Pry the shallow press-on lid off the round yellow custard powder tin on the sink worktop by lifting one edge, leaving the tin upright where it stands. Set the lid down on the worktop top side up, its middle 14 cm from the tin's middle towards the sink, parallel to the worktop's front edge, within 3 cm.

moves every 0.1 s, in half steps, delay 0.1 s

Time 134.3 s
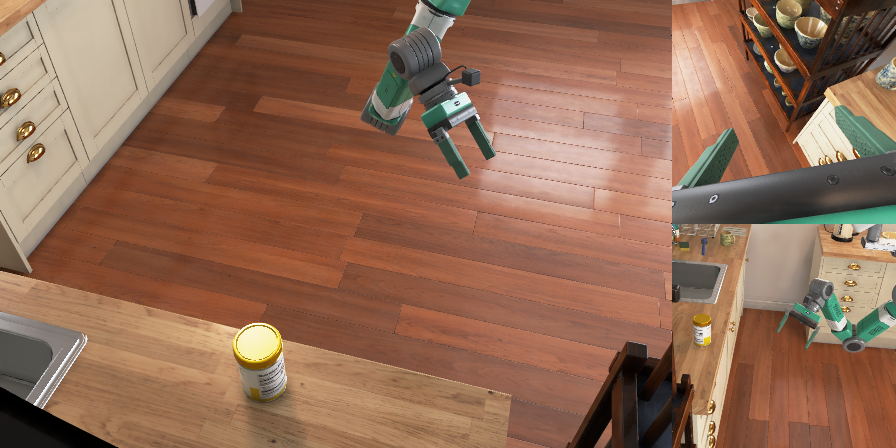C545 R564689474549564441445470422110e527720562

hold
B504500500
B515500500
B530500500
B545500500
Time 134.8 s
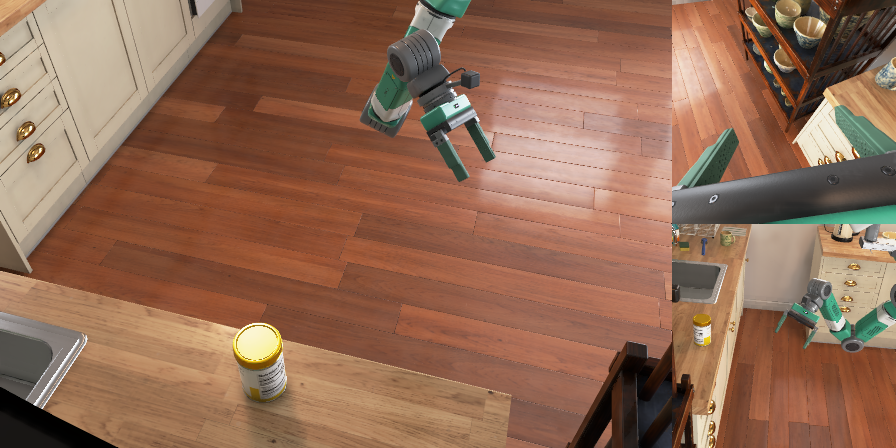C545 R563690473549564441445471422110e527720560

B555500499
B561500499
B562500500
B559500500
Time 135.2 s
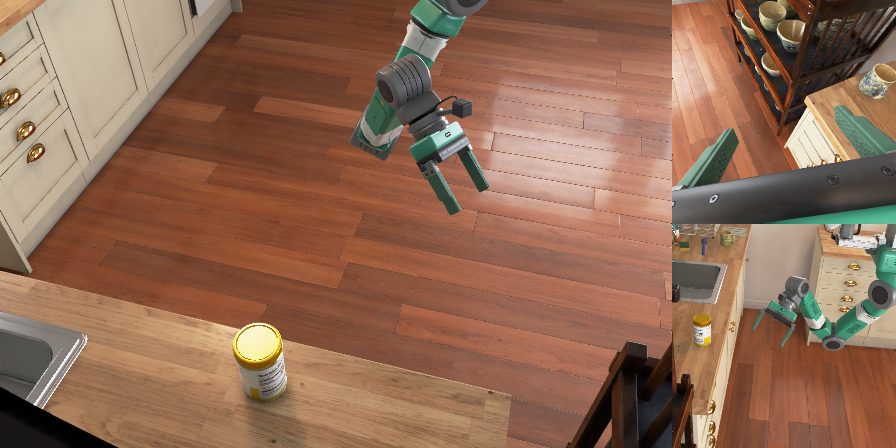C545 R556689449549564441445470422110e521720540

B551500500
B540500499
B525500500
hold
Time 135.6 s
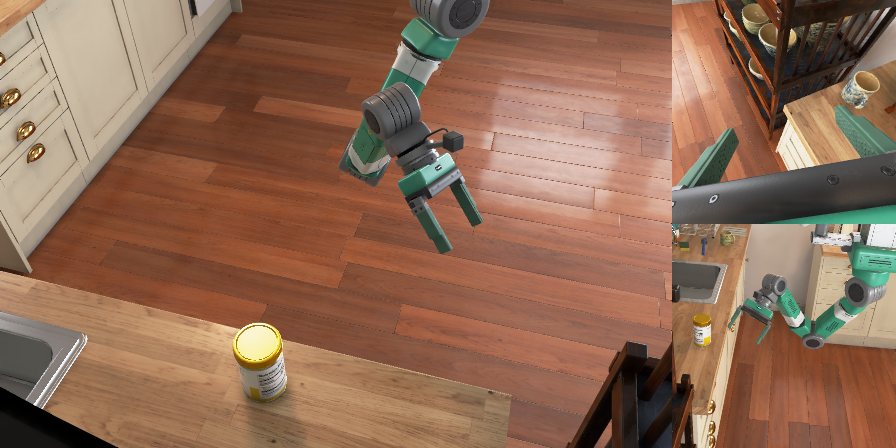C545 R551689429549564441445470422110e515720519

hold
hold
hold
hold
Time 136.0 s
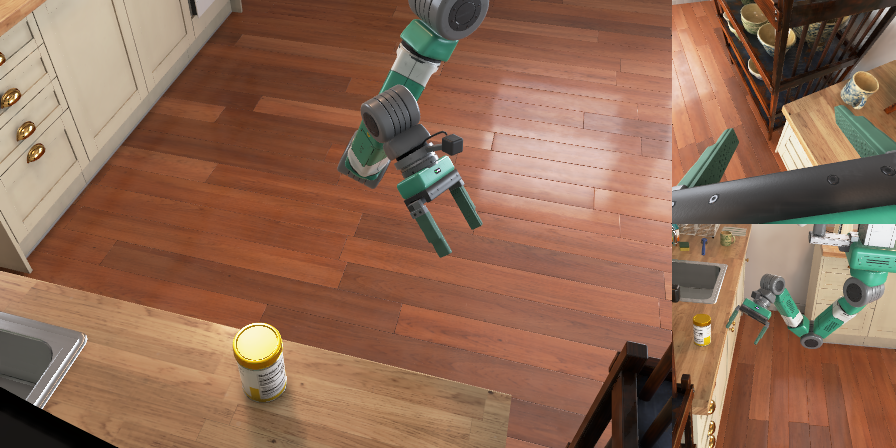C545 R551689429549564441445470422110e514720516

R497500499500502500500
R482502501498508497500
R464504502497518495500
R445508503493528492500
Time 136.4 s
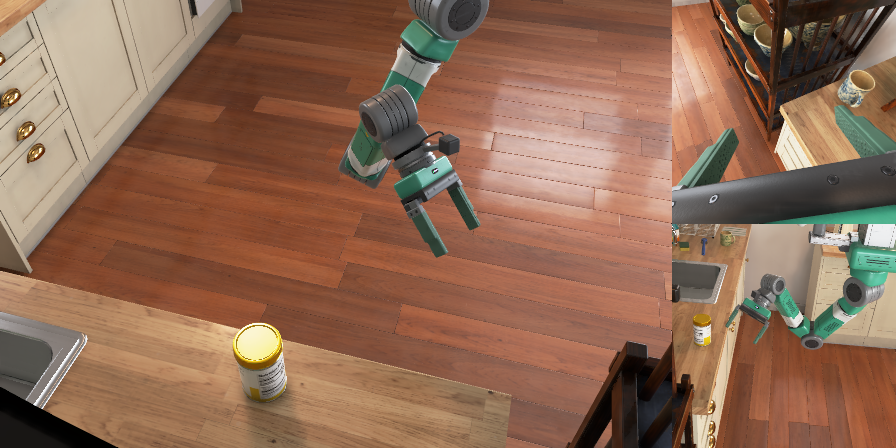C545 R548690429548563439442471424110e515721517

R429508501492534491500
R422510500492538491500
R419510499492540491500
R421512498492540491500
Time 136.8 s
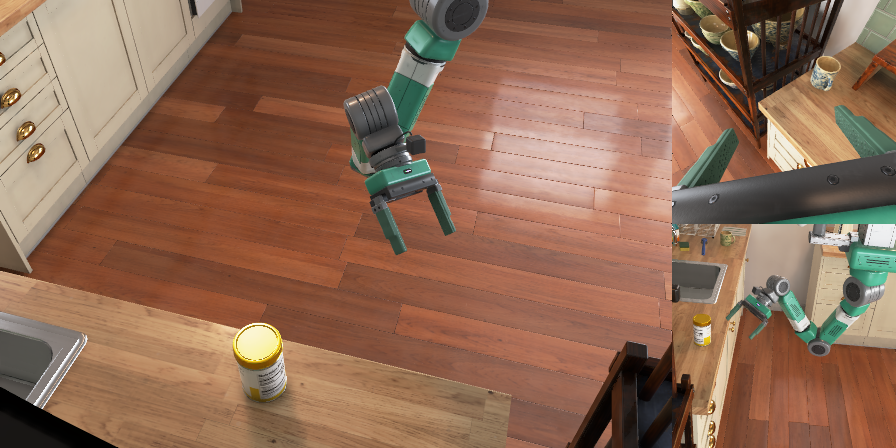C545 R535691429536557426424472442110e521726524

R421514498491538489500
R423514497491538489500
R422516496492540491500
R424518495492540491500
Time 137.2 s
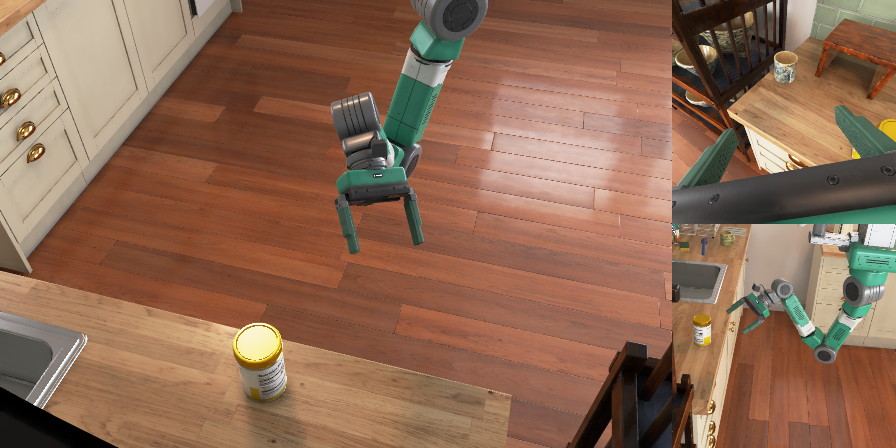C545 R521694429521551416411475462110e530729530

R423520493492538491500
R424522492492538491500
R422522488491540491500
R425524485491540491500
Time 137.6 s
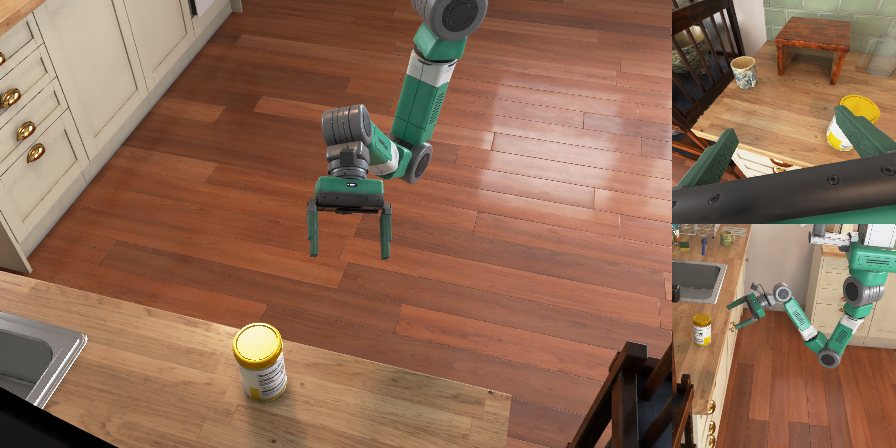C545 R503698427499545411402481492110e536731532

R428528483491538489500
R431530479491538489500
R434534477492538491500
R439536472492538491500
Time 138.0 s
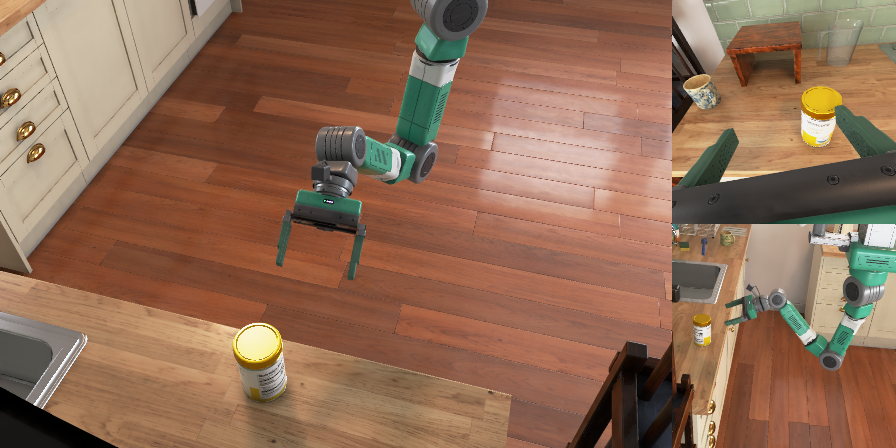C545 R490703424481541411402488516110e540732533

R444536469491538491500
R462524473492528493500
R480512481495516496500e511500482
R490508490498510497500e521500479
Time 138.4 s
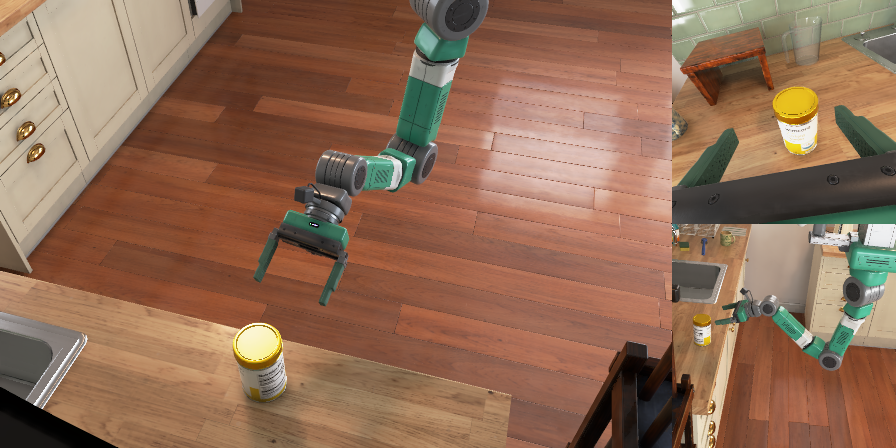C545 R479710418461538416409496540110e540732532

R492512491499508498500e527500478
R491510491499508498500e523500480
R489508492499508498500e523498480
R490508490499510498500e527498478
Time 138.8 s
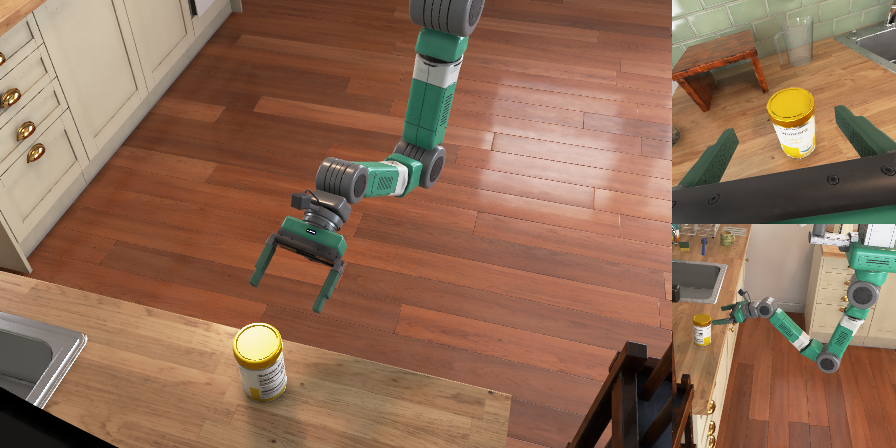C545 R477711417457537418411497545110e544732528

R489508488497510499500e532496471
R490512490496510497500e541496468
R496516493498508497500e537496477
R502512499
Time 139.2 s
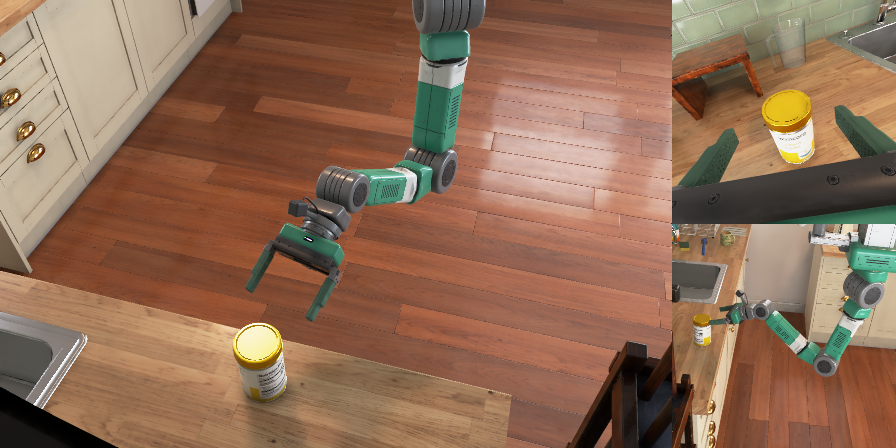C545 R475713415453537420414500550110e550731523

hold
hold
hold
R492518486491500505500
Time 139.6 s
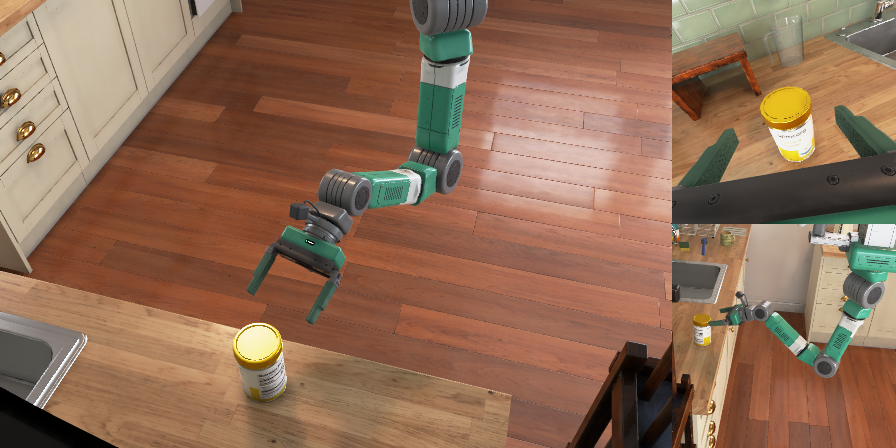C545 R475715415452537420414500552110e552731522

R482536471483500510500
R473550456475500516500
R465548446470500519500
R466542443469500518500
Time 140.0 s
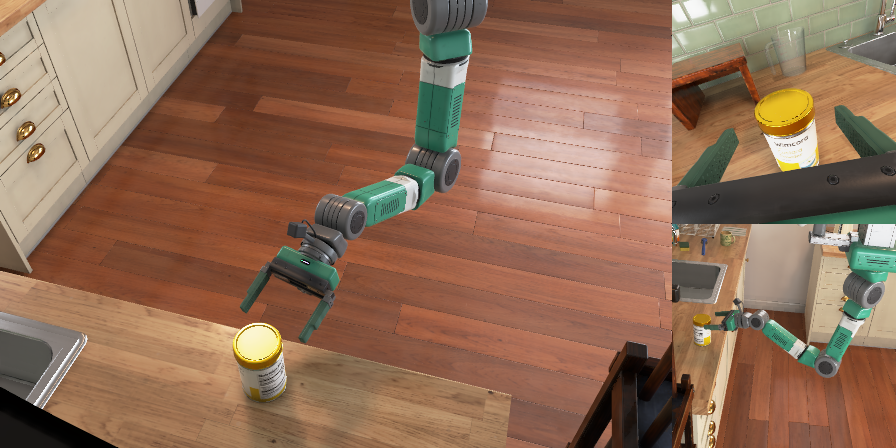C545 R471721408450523417414500551110e552731523

R466530448472500516489
R472518458477500513500
R476510470484502512500
R486506483
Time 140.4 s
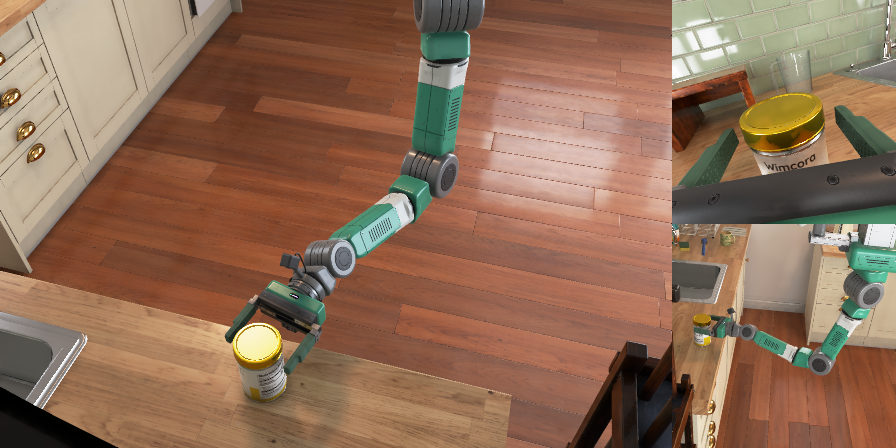C545 R465727398449503414414500551110e549730518

hold
hold
R503500501500500500460
R500500500500500500460
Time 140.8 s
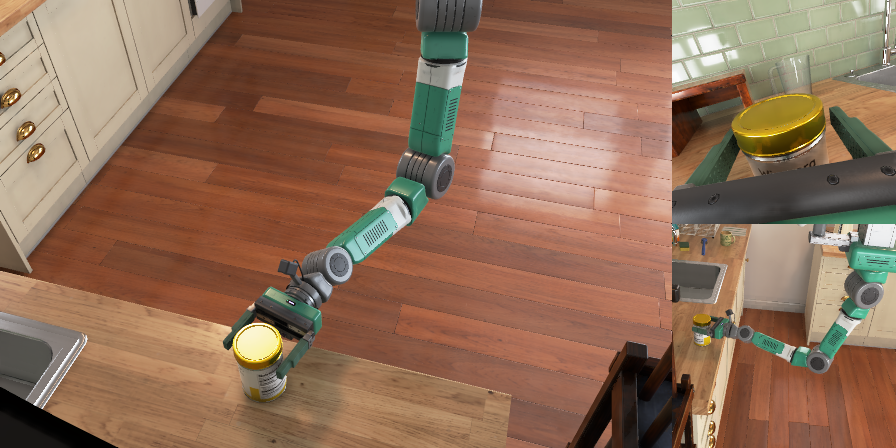C545 R464727397448500415415500552099e547729516

R500500500500500500460
R500500500500500500490
R500500500500500500490
R500500500500500500490
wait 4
R500502500503500498500
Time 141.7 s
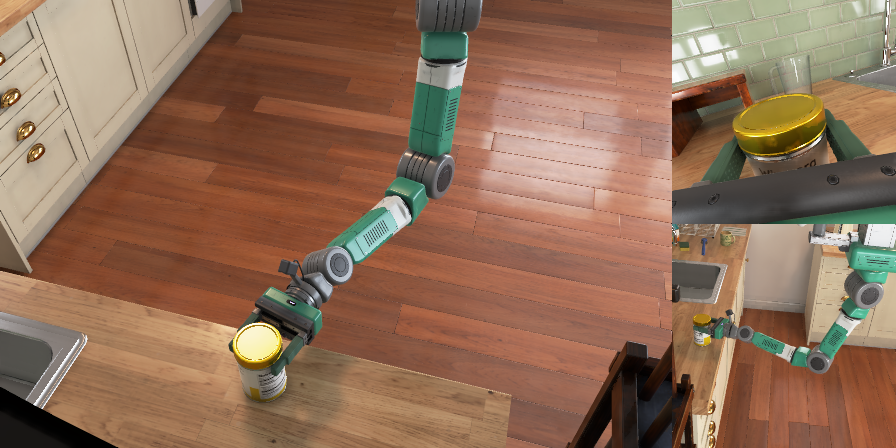C545 R464727397448500415415500552076e547729516

R500506500509500495500
R500508500513498490500
R500510500516500488500
R501510502519500489500
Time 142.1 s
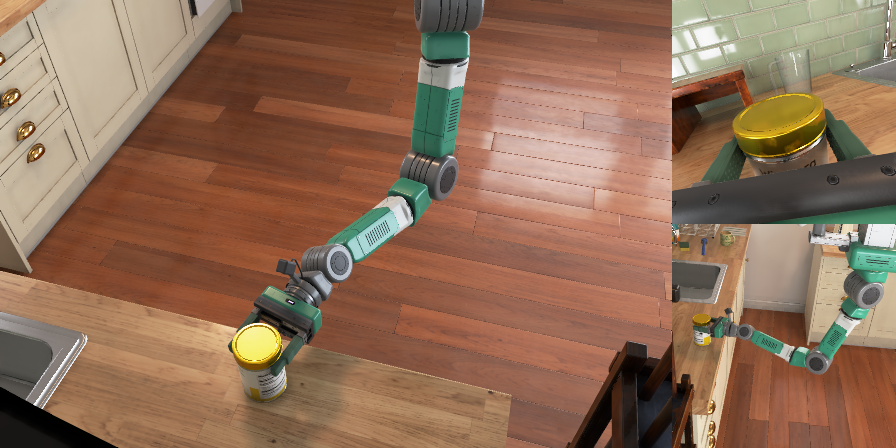C545 R464727397449506414414500551077e548729515

R501510502519500489500
R499510503519500489500
R498510501519500489500
R498508501519500489500
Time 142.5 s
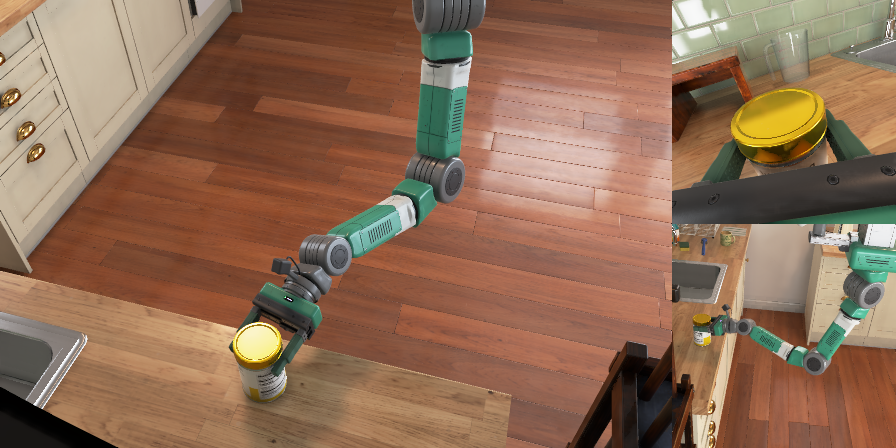C545 R464728397450520416414500552076e551727511

R499508503519500489500
R500508504519502489500
R502506503516502491500
R502506503510500494500
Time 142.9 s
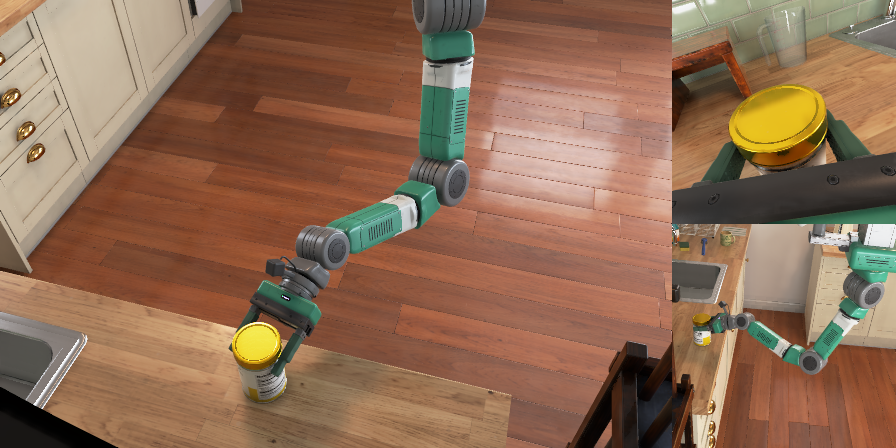C545 R464729397451534420415500552076e552725506

hold
hold
R501500502500500500500
hold
hold
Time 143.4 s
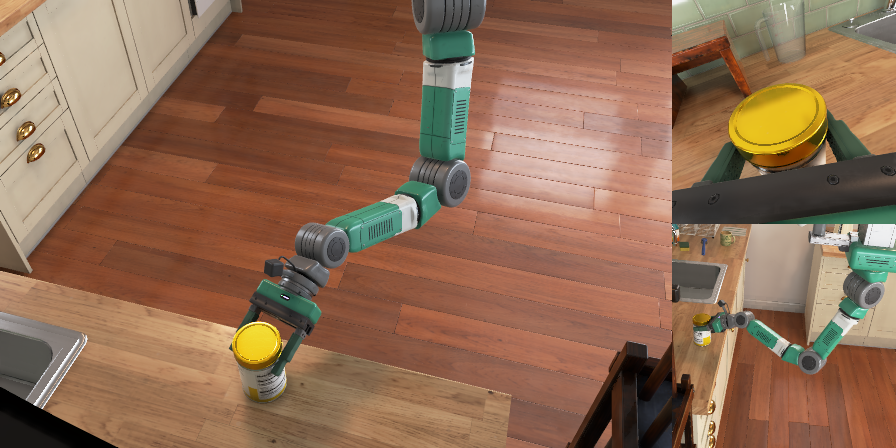C545 R464730397452536420414500552076e553725505

hold
R500500500500500500522
hold
hold
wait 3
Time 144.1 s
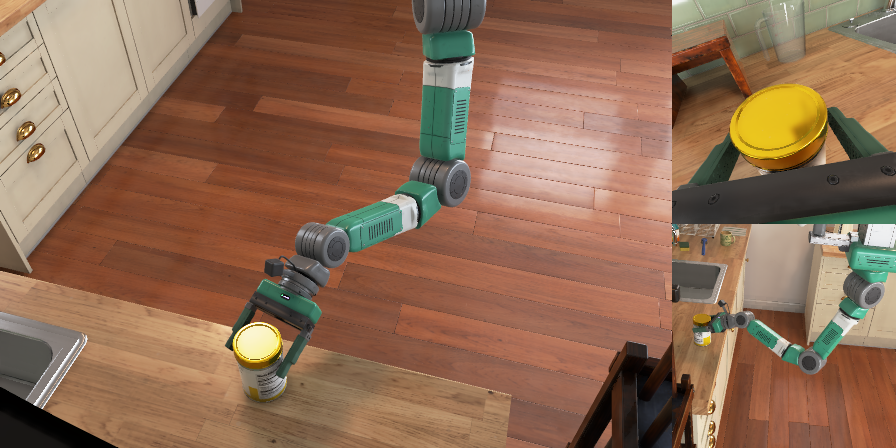C545 R464730397452536420414500552094e553725505

hold
R501498502510500494500
R502496503521500488500
R502490503525500484500
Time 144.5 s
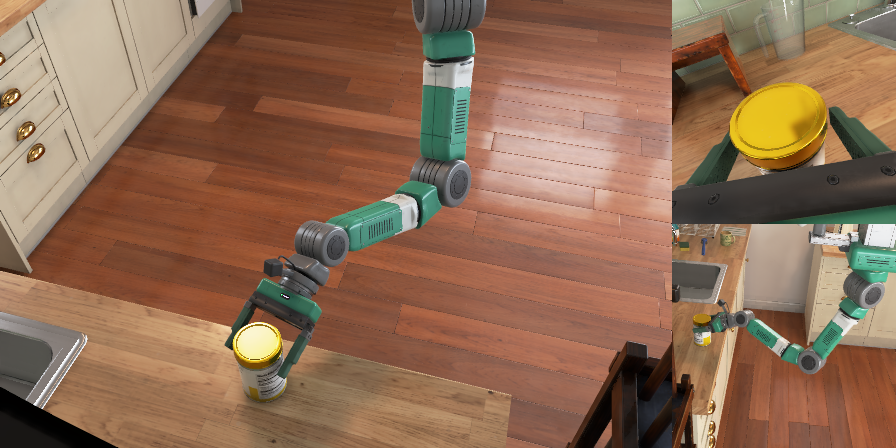C545 R465730398453541422414500552098e553724504

R502488503529500482500
R501486506530500481500
R503484505530500481500
R504486507531500482500
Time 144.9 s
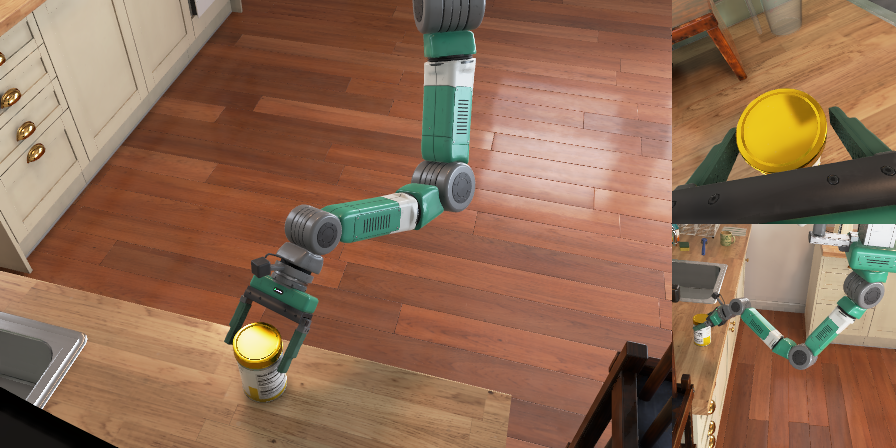C545 R465727399459560432414500552098e553718494

R504484507533500481500
R503484505532500480500
R504484507530500481500
R504486507528500484500
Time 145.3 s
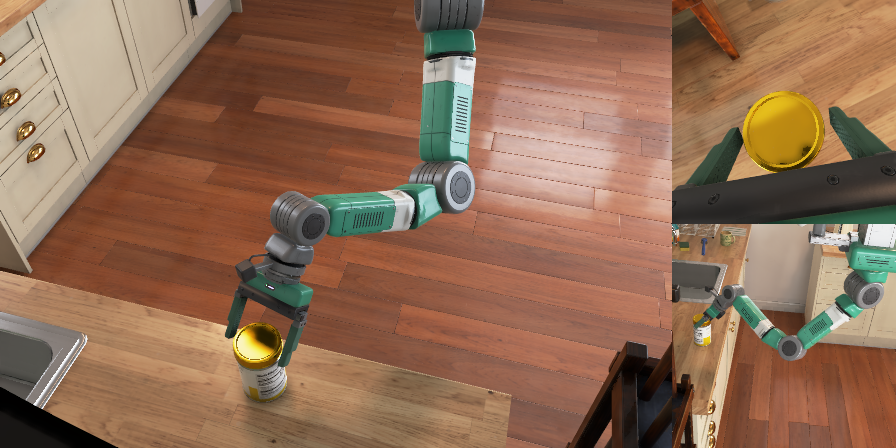C545 R466724400468578447414500552098e550709482

R504488507523500487500
R502492503514500492500
R501496502
R500500500502500499500
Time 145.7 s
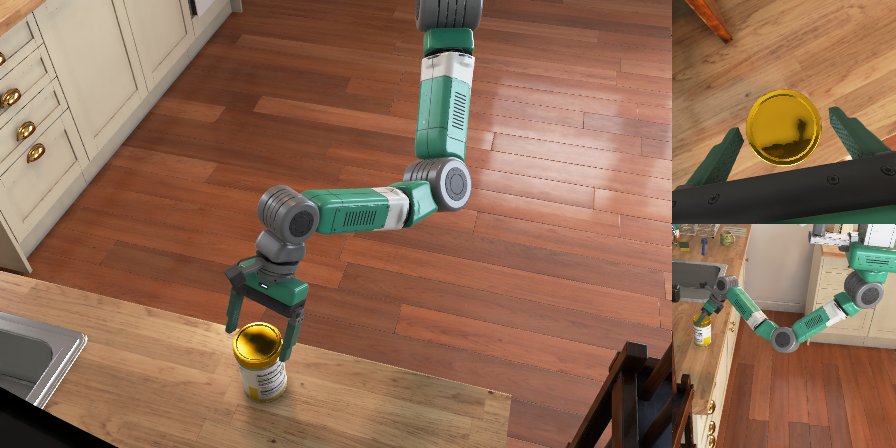C545 R466722401474587458414500552098e546702475

R502500499500500500460
R500500500500500500460
R500500500500500500460
R500500500500500500490
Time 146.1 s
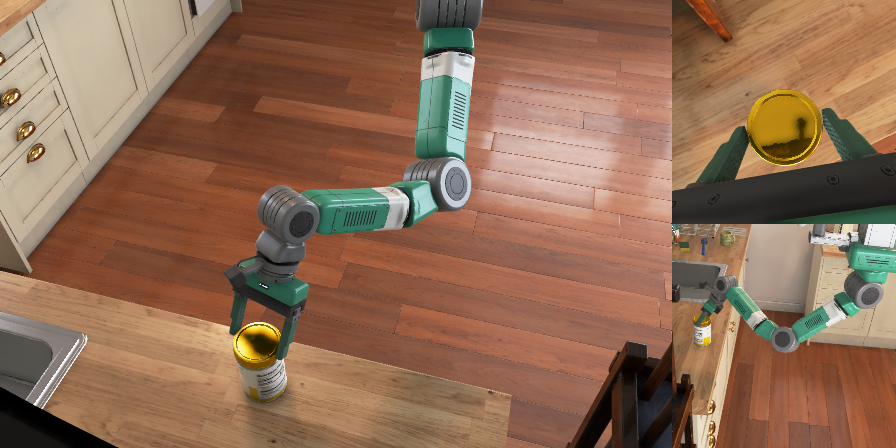C545 R467722401474587458414500552083e546701475

R500500500500500500490
R500500500500500500490
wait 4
R500492500
R500482500
R500468500
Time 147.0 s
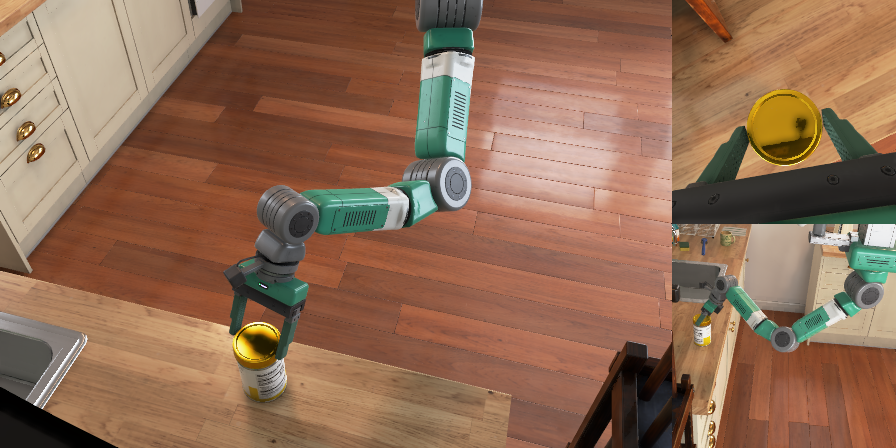C545 R466722401475587458414500552083e546701475

R500464500
R500474500
R500488500
hold
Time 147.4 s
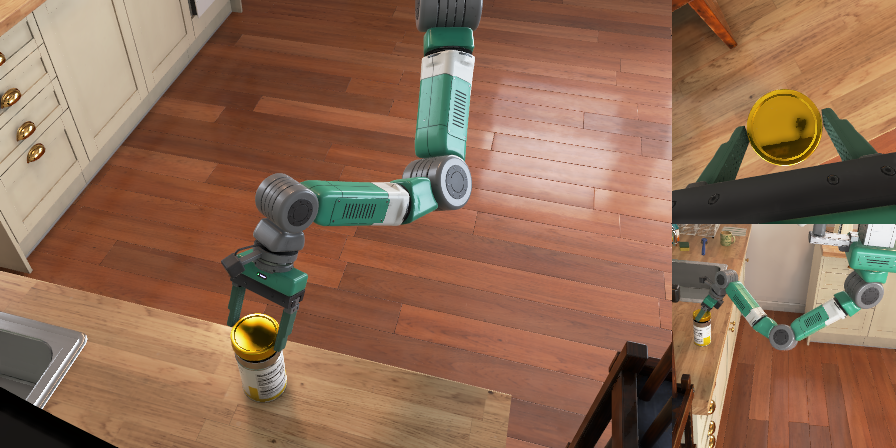C545 R466715401474587458414500552083e545699473

hold
hold
R478496506500502500500
R455494514500504500500
R425494521500506500500
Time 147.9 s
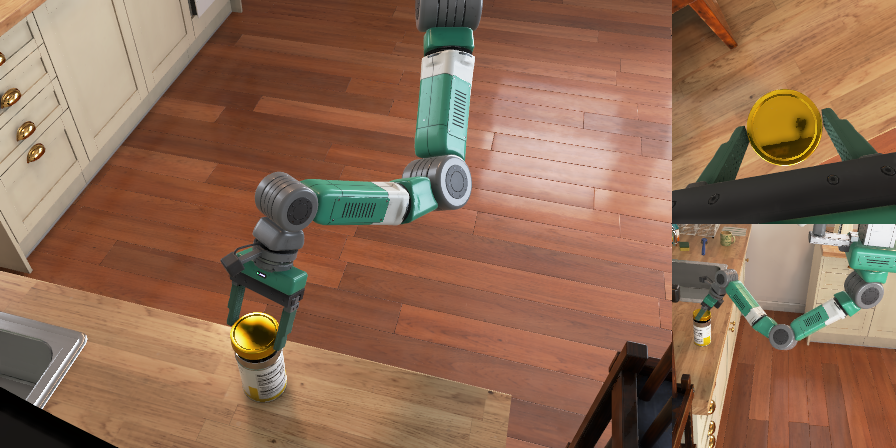C545 R466715401474587458415500552083e545698473

R412500527500508500500
R402514530500510500500
R406530529498510501500
R420552524498508501500
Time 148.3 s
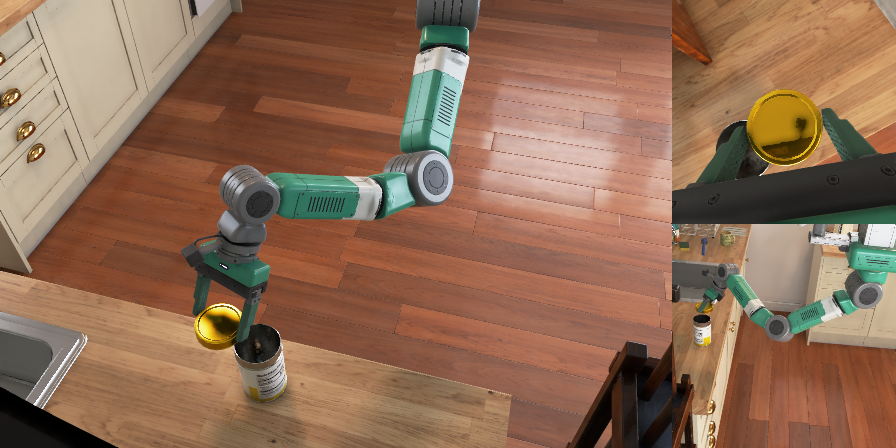C545 R449715406473587460417500556083e535694472

R434572521500508500500
R453588515500508500500
R469596510500508500500
R485596506501506502500
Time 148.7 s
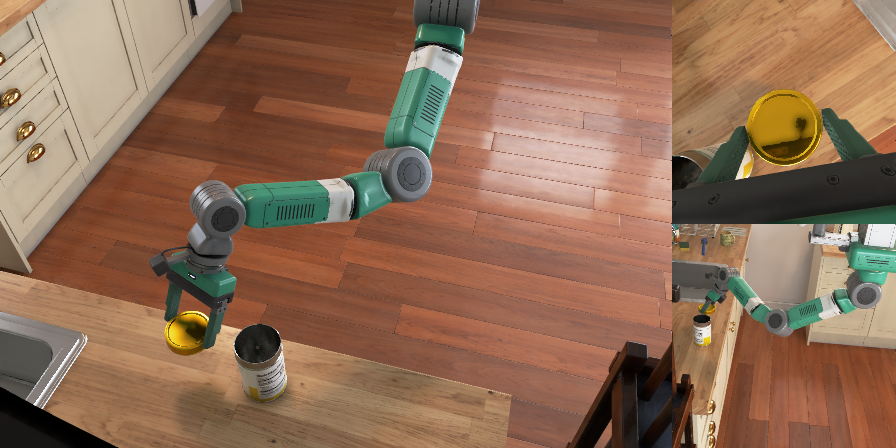C545 R435728410471587461421501561083e526694474

R495588503
R500570500498502501500
R501552502
R500532500
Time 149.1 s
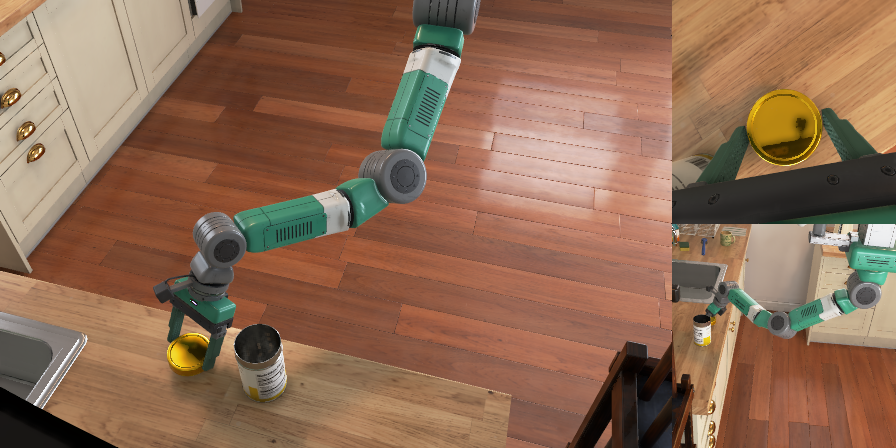C545 R433745411469587462422500563083e525698478

R502520499
hold
R500502500
hold
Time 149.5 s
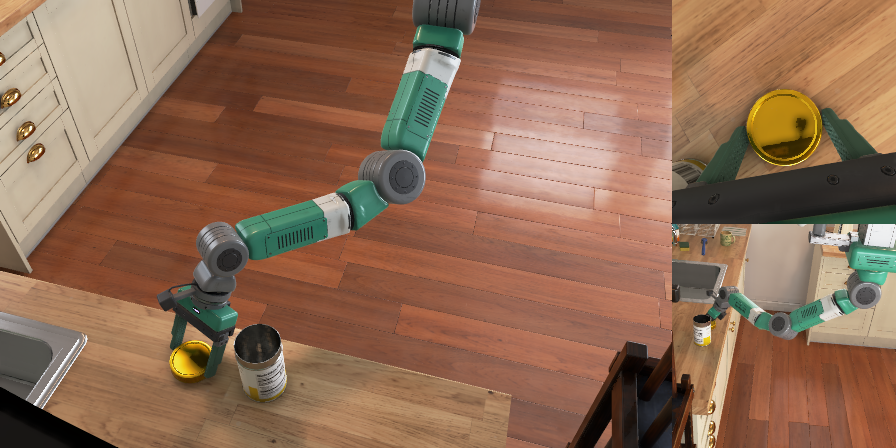C545 R433750411469587462423500563083e525699479

hold
R500502500500500500514
hold
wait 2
R502488503500500500513
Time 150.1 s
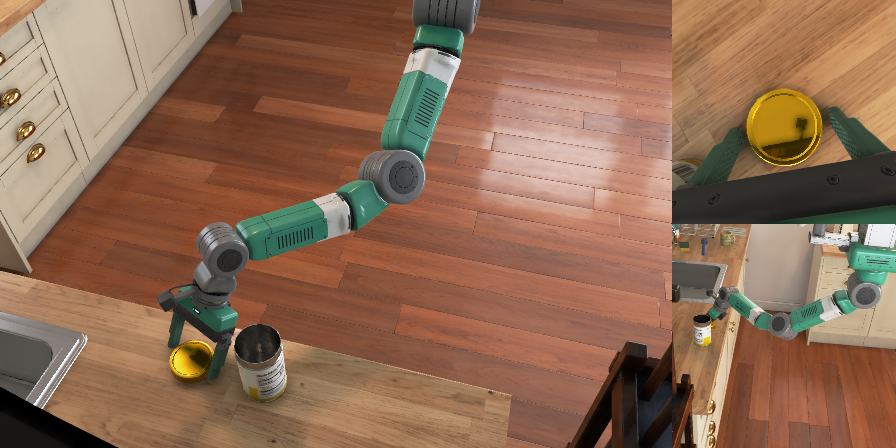C545 R433750411469587462423500563097e525699479

R506468506
R511442512
R519418522
R527408531
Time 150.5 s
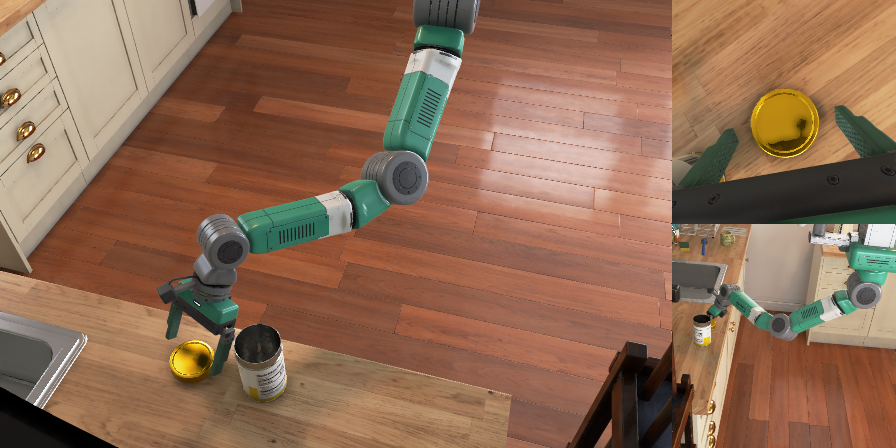C545 R434744413469587462423500563110e527700478

R534406540
R532420541
R529438536
R520462523
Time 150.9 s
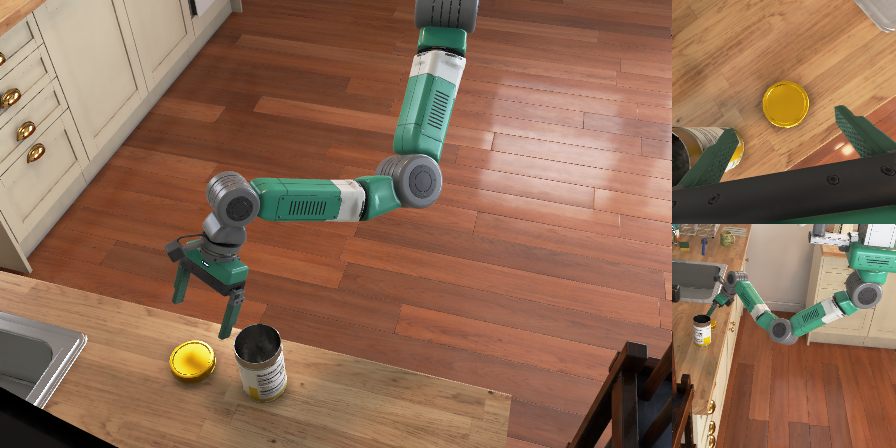C545 R440726420468587461423500563110e533701477

R510484513
R502496503
hold
hold
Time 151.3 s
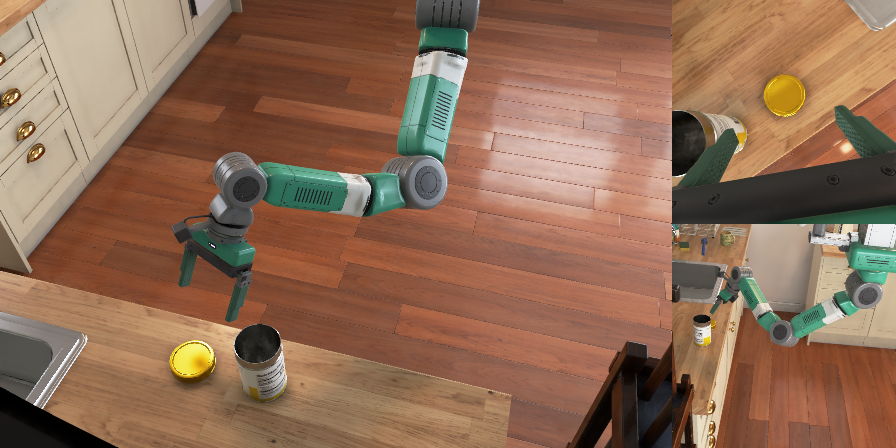C545 R442721423469587462423500563110e535702477

hold
hold
hold
hold
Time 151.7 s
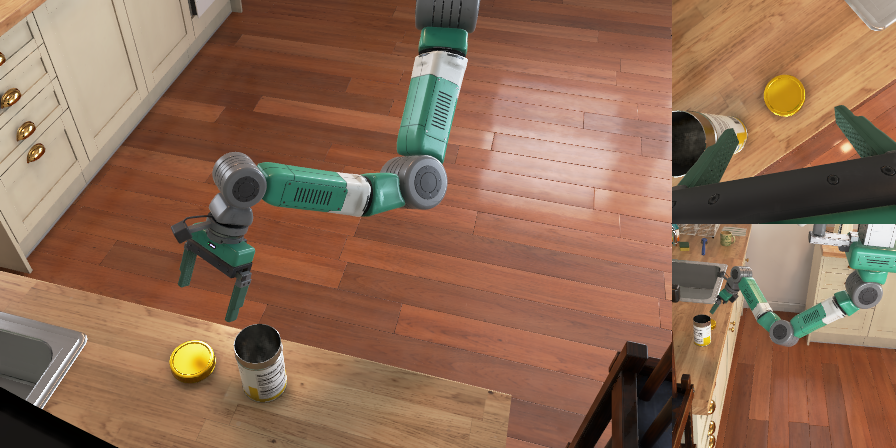C545 R442721423469587462423500563110e535701477

hold
hold
hold
hold
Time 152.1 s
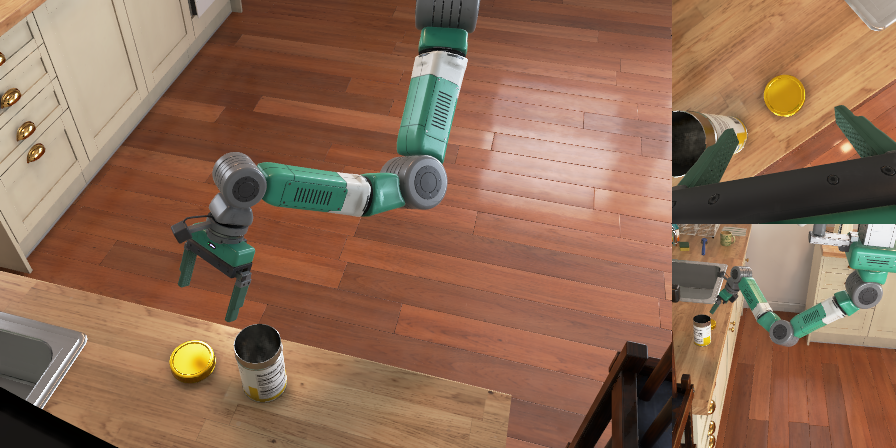C545 R442721423469587462423500563110e535701477

done
